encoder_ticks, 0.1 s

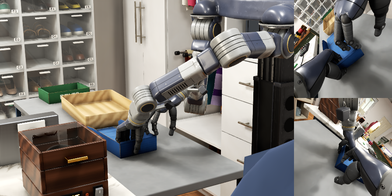R joints -25 15 -27 107 -28 -86 43, 436 35 923, 21 2 -98, 98 5 21, 62, tips 15 2 125, 19 65 123, 4 92 125, -12 93 122, -27 91 108. L joints 18 91 -127 60 -24 46 95, 542 46 878, 0 -1 -100, 3 100 0, 2, tips 16 -41 122, 21 -58 125, 4 -58 124, -13 -56 121, -27 -58 109. Torso joints 605. Base. Camera 1220 1448 1466, -45 -86 -25, -88 47 -2
1769,2221,1744,3267,1725,1073,2533,62,15,2,125,19,65,123,4,92,125,-12,93,122,-27,91,108,2257,3086,603,2725,1779,2574,3132,2,16,-41,122,21,-58,125,4,-58,124,-13,-56,121,-27,-58,109,605,0,0,2048

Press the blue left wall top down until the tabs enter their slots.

1773,2213,1746,3253,1725,1090,2538,77,15,2,124,22,98,124,4,92,125,-12,93,122,-28,94,107,2253,3077,600,2714,1778,2578,3128,0,17,-50,119,21,-52,123,4,-55,123,-12,-55,121,-27,-58,109,605,0,0,2048
